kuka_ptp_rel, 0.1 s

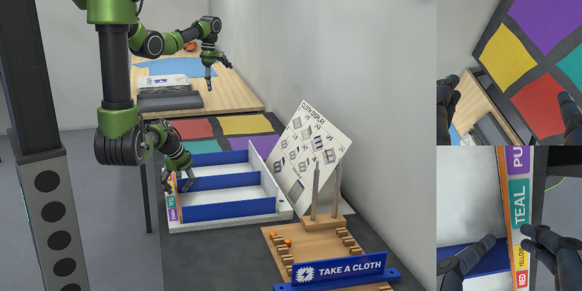R joints -53 -16 94 -33 -63 -92, 297 14 55, -4 21 -98, -94 33 11, 32, tips 0 -27 146, 12 23 146, -12 22 146. L joints 19 41 60 0 -110 -1, 714 438 294, 48 15 -87, -82 -27 -50, 126, tips 0 75 145, 12 -74 147, -12 -74 147. Torso joints 837. Base. Camera -207 -1196 795, 44 80 -41, 87 -49 -2

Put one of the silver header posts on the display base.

R: PTP_REL {A1 1.73, A2 -0.76, A3 3.31, A4 0.92, A5 -2.01, A6 -2.84}
R: GRIP(31.8)
R: SET_thumb({thumb_x 0.0, thumb_y 1.2, thumb_z -0.2})
